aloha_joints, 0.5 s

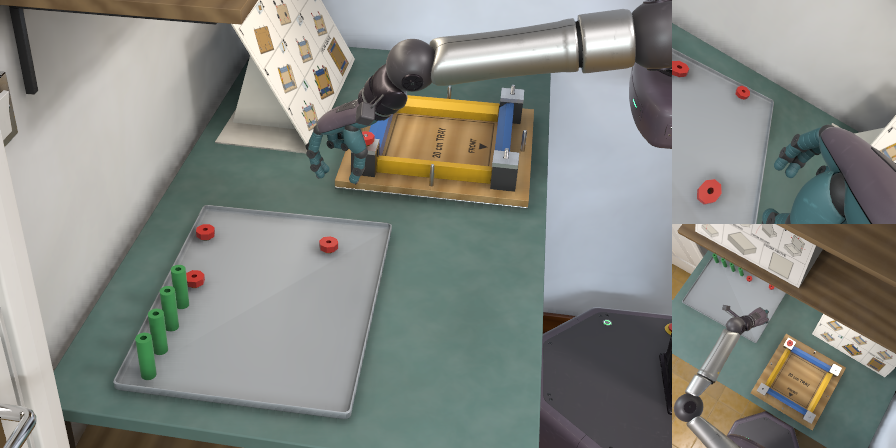R joints -70 76 -73 69 53 46 30, 635 328 924, 0 -1 -100, 96 -29 0, 40, tips 14 19 124, 24 74 125, 6 75 125, -10 40 66, -21 39 59. Torso joints 699. Base. Camera 414 1660 1755, 14 -81 -57, -99 -17 0
[-1.216, 1.335, -1.275, 1.207, 0.930, 0.800, 0.515, 0.42, 0.014, 0.019, 0.124, 0.024, 0.074, 0.125, 0.006, 0.075, 0.125, -0.010, 0.040, 0.066, -0.021, 0.039, 0.059, 0.699, 0.000, 0.000, 0.000]

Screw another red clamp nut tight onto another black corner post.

[-1.168, 1.407, -1.142, 1.106, 1.019, 0.644, 0.316, 0.42, 0.014, 0.019, 0.124, 0.024, 0.074, 0.125, 0.007, 0.075, 0.126, -0.010, 0.040, 0.066, -0.021, 0.039, 0.059, 0.698, 0.000, 0.000, 0.000]
